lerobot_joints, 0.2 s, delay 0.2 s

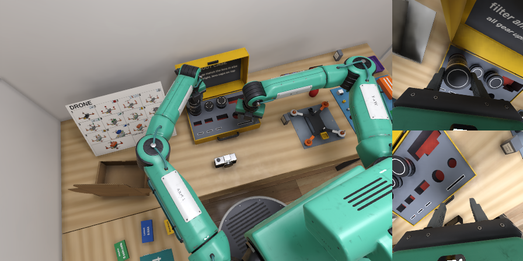R joints 81 38 -88 112 -98 90 -61, 521 -135 151, 0 0 -100, -71 -70 0, 55. L joints 92 7 -106 57 -80 78 -131, 730 17 138, 0 0 -100, 0 -100 0, 59. Torso joints 655. Base. Camera 189 226 1097, 39 -14 -91, -49 -87 -8
{"right_j1.pos": 81.0, "right_j2.pos": 38.4, "right_j3.pos": -87.5, "right_j4.pos": 112.3, "right_j5.pos": -98.1, "right_j6.pos": 89.9, "right_j7.pos": -61.0, "right_grip.pos": 50, "left_j1.pos": 91.8, "left_j2.pos": 6.8, "left_j3.pos": -105.8, "left_j4.pos": 56.7, "left_j5.pos": -80.0, "left_j6.pos": 77.7, "left_j7.pos": -131.4, "left_grip.pos": 53, "t1.pos": 655.4, "forward.pos": 0.0, "left.pos": 0.0, "turn_left.pos": 0.0}

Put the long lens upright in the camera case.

{"right_j1.pos": 81.1, "right_j2.pos": 38.5, "right_j3.pos": -87.5, "right_j4.pos": 112.4, "right_j5.pos": -98.0, "right_j6.pos": 89.9, "right_j7.pos": -61.0, "right_grip.pos": 51, "left_j1.pos": 89.6, "left_j2.pos": 6.2, "left_j3.pos": -106.9, "left_j4.pos": 55.7, "left_j5.pos": -80.9, "left_j6.pos": 75.5, "left_j7.pos": -131.7, "left_grip.pos": 44, "t1.pos": 654.9, "forward.pos": 0.0, "left.pos": 0.0, "turn_left.pos": 0.0}
